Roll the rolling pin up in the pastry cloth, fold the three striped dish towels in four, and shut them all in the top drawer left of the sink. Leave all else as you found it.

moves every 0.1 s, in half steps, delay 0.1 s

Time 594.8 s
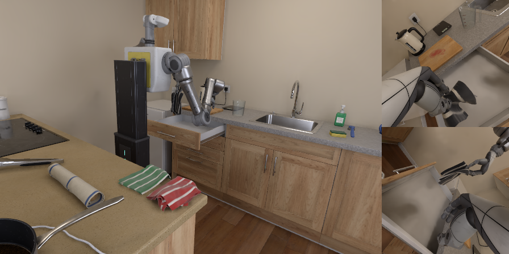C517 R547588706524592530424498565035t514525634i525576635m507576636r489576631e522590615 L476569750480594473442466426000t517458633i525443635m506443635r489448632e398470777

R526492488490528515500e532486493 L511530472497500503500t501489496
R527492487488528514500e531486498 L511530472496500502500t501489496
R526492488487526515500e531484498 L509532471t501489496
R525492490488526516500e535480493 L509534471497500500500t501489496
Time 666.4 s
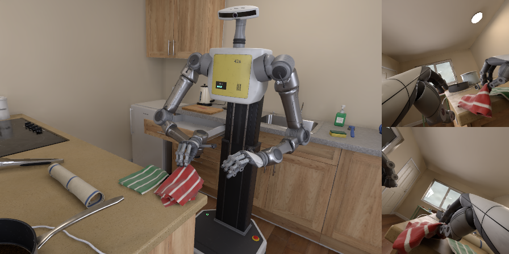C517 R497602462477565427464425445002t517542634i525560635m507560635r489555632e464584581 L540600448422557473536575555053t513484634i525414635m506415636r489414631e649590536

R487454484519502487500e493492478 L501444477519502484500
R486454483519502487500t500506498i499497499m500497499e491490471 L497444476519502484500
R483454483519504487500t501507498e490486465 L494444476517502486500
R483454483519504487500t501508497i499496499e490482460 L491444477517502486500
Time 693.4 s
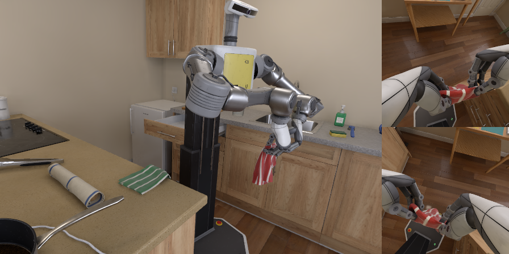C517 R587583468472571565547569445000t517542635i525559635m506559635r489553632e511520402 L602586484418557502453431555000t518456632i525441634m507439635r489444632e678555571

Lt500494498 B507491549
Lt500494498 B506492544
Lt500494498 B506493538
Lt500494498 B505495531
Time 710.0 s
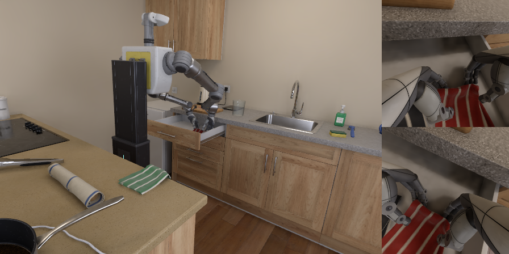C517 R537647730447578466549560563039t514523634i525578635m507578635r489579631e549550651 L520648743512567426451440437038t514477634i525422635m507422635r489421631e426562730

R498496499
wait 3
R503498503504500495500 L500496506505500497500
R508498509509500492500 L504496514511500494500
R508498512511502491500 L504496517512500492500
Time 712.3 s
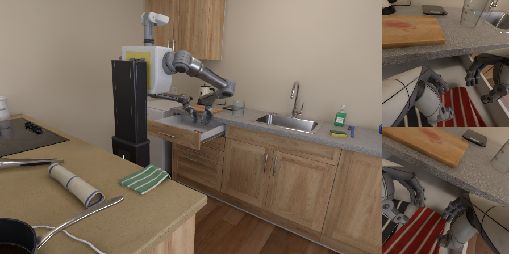C517 R534626725460590482557539572039t514523634i525578635m507578635r489579631e565541635 L515626739523577441444460427039t514477634i525422635m507422635r489421631e402562737

R494490489 L491492489
hold
R500500500499500502500
hold
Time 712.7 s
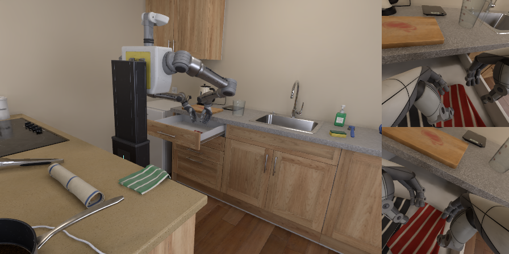C517 R532624723460590482557540572039t514523634i525578635m507578635r489579631e567539633 L514624737523577440444460427039t514477634i525422635m507422635r489421631e399562738

R497494497500498500500 L497496495500504500500
R504484493507492492500 L492494488506512500500
R512474489510486485500 L489492480513522498500
R517468486513482482500 L487490475515528497500
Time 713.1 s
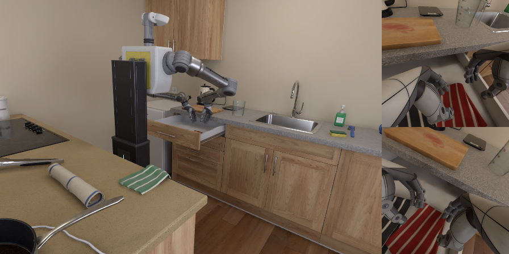C517 R533622723464591483555536575039t514523634i525578635m507578635r489579631e567538632 L513624736519578441440462430039t514477634i525422635m507422635r489421631e399562738

R517468486513480482500 L488490474515528497500
R516470485513482482500 L487492473515528497500e498484514
R514472483513482482500 L487494473515528497500e500484513
R516472482513482482500 L488496474515528497500e499486510
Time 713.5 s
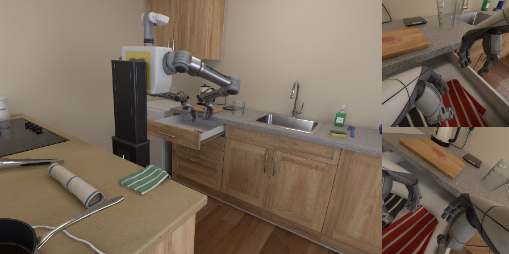C517 R538616720479597488548521585039t514523634i525578635m507578635r489579631e571535627 L510623731509585448425471440039t514477634i525422635m507422635r489421631e397559741

R516472482513482482500 L489496472514528496500
R516474482512482484500 L488496471514528496500
R517474480513480485500 L488496471515528497500
R518474479512478486500 L489498472514528496500
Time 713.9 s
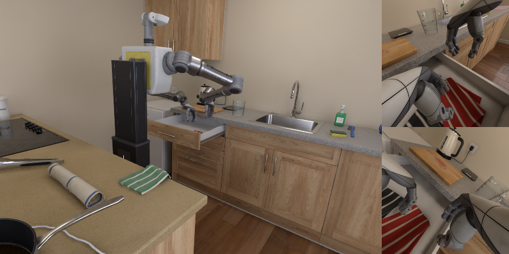C517 R542610717493600495538507592039t514523634i525578635m507578635r489579631e574533620 L507622725501590457413479454039t514477634i525422635m507422635r489421631e396557742

R518474479509476489500 L488500471514528493500
R521474476505474494500e519458472 L489506470512528492500
R525472474501472498500 L491512468513528491500
R528470471500470500500 L492520467512528489500
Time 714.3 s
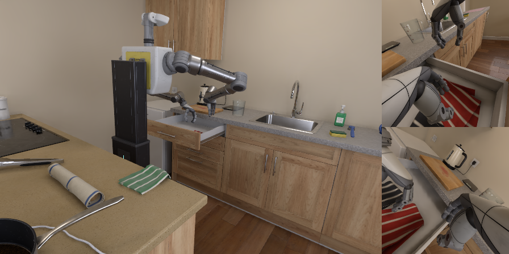C517 R547605712501600500520499598039t514523634i525578635m506578635r489579631e578527612 L505624720498594467405488472039t514477634i525422635m507422635r489421631e395556743

R526472470499468502500 L490526465512528489500
R523474470499468502500 L492528467512528489500
R521476473499468502500 L491530468512528489500
R515482479499468502500 L491532471512528489500
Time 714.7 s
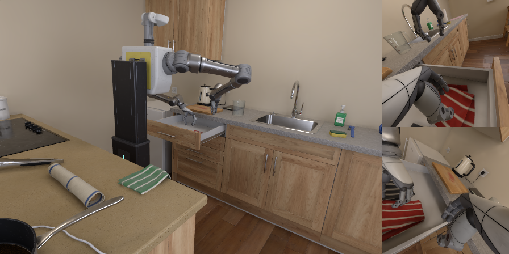C517 R553599706501600500496500600039t514523634i525578635m506578635r489579631e582515605 L504629713499597476400497492039t514477634i525422635m507422635r489421631e395559741

R509488487499472502500 L490532475509526489500
R504492493500482500500 L490530478508520491500
L490528481504512493500
L490530481502508494500
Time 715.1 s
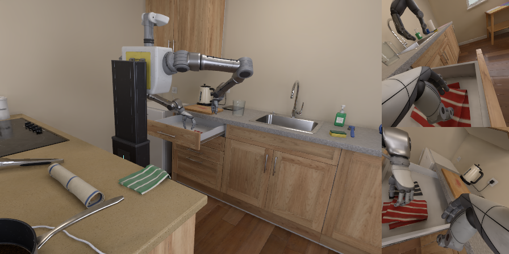C517 R555598703500600500479500598039t514523634i525578635m506578635r489579631e583505604 L502637708503599483400504509039t514477634i525422635m507422635r489421631e394561740

L492530482501510496500
L493532483501510496500
L491532487502508494500
L489532488502508494500
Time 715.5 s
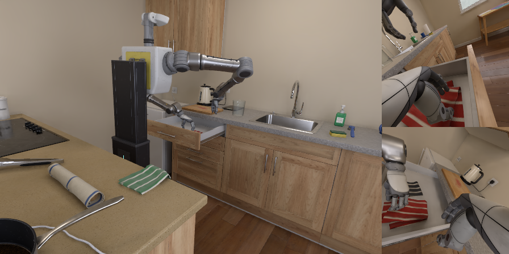C517 R555597703500600500479500598039t514523634i525578635m506578635r489579631e583505604 L501644705505599484402508516039t514477634i525422635m507422635r489421631e394564737

L491532489501508496500
L495520493500506497500
hold
hold
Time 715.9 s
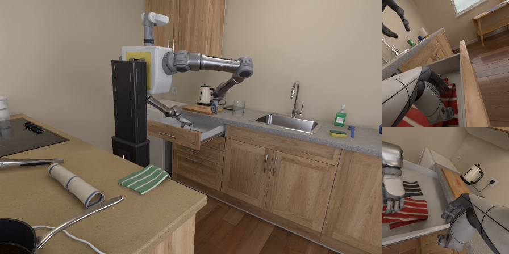C517 R555597703500600500479500598039t514523634i525578635m506578635r489579631e583505604 L500649703507599484403510521039t514477634i525422635m507422635r489421631e394566735

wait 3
R496498502
L497500500
hold
hold
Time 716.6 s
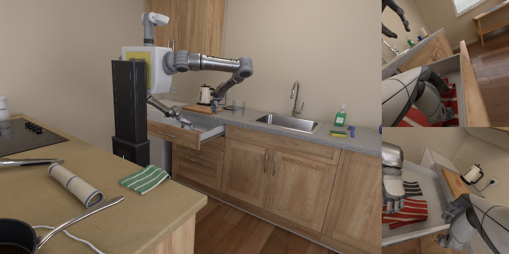C517 R555597704500600500479500598039t514523634i525578635m506578635r489579631e583505605 L500649704507598484403510521039t514477634i525422635m507422635r489421631e394566735

hold
L498502499501500496500
R497500497 L497508500
L497512500501500496500
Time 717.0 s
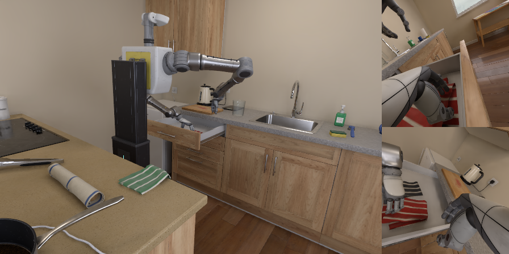C517 R555598704500600500479500598039t514523634i525578635m506578635r489579631e583505605 L500650704508598484403512521039t514477634i525422635m507422635r489421631e394567735

L497512500502500494500
L497512500502498494500
L497510500502498494500
L496510499502500494500
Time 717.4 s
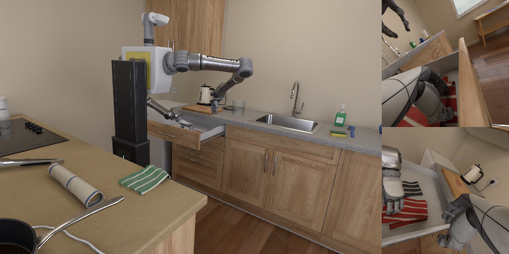C517 R555598704500600500479500598039t514523634i525578635m506578635r489579631e583505605 L500653704512598486403515520039t514477634i525422635m507422635r489421631e392570732

L497510500501500496500
L497510500500500497500
Lt500498500r500503500
Lt500494500i500503500m500502500r500505500
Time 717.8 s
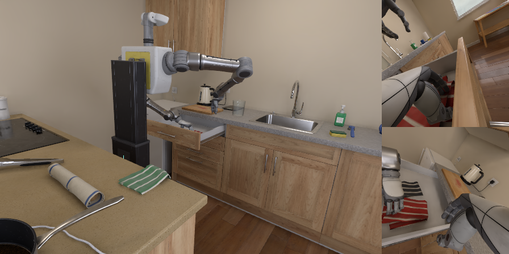C517 R554598703500600500479500598039t514523634i525578635m506578635r489579631e583505605 L500653704514598486404517521038t514476633i525422635m507422635r489421631e391571730

Lt500490499i499505500m499503500
Lt500491499r500503500
Lt500496500i500503500m500503500r500503500
Lt499501501r500504500
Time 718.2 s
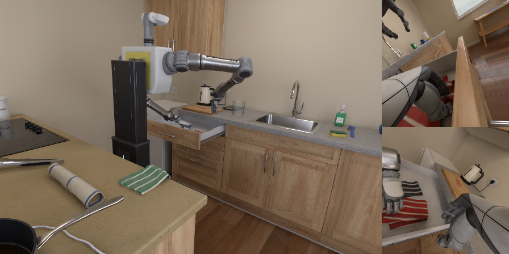C517 R555598704500600500479500598039t514523634i525578635m506578635r489579631e583505605 L500654704514598486404517521024t516466632i524427635m506425635r489427631e391571730

Lt499503501m500502500
Lm500502500r500503500
Lt499504501i500499500m500501500r500501500
L500502497502502501500t498509501i500495500m500496500r500494501
L503502497500504503500t497514501i500491500m500491500r500488500
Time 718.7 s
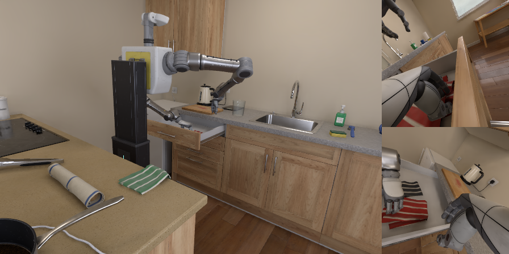C517 R555598704500600500479500598039t514523634i525578635m506578635r489579631e583505605 L500654704514598486404517521023t516466632i525427635m506427635r489431631e391571730

L504500495500506503500t497516501i500490500m500490500r500488500
L501500496500504503500t497515501m500493500r500491500
Lt498514501r500495500
Lt498512501
